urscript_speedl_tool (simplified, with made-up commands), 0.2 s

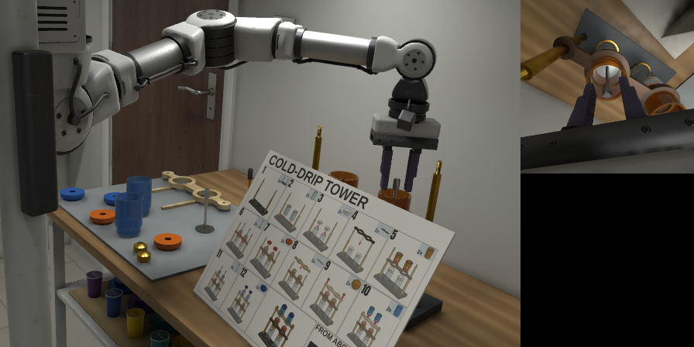R 273 312 992, 0 100 0, -100 0 4, 32. Base. Camera 548, 2 30 95, 100 -8 0

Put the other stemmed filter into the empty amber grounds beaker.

speedl(in_tool([0.000, 0.001, -0.107, 0.00, 0.00, 0.00]), a=5)
rq_move(180)
set_base([0.000, 0.000, 0.00])
